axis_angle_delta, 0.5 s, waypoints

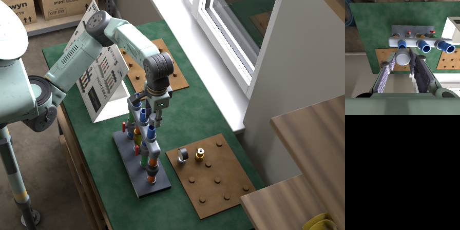R 569 -217 1106, 1 0 -100, 1 100 0, 33. Base. Camera 121 -1113 2431, 30 53 -79, 91 -40 8

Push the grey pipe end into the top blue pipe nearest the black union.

position: -0.7 -0.2 -0.2; rotation: 0.10 0.66 -0.74 0.9; gripper: 0.0
base: 0.0 0.0 0.0
